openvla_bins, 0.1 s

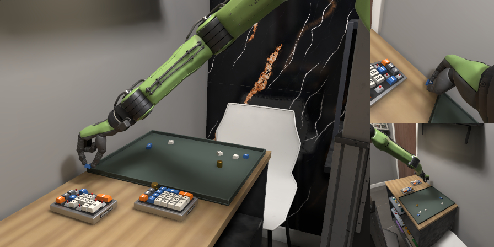R -270 108 1054, -20 93 31, -96 -25 12, 3, tips 15 35 124, 16 60 125, 6 44 66, -10 42 59. Base. Camera 500, 1 -95 -31

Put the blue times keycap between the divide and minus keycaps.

128 120 125 128 128 128 0 128 128 128 128 128 128 128 128 128 128 128 128 128 128 128
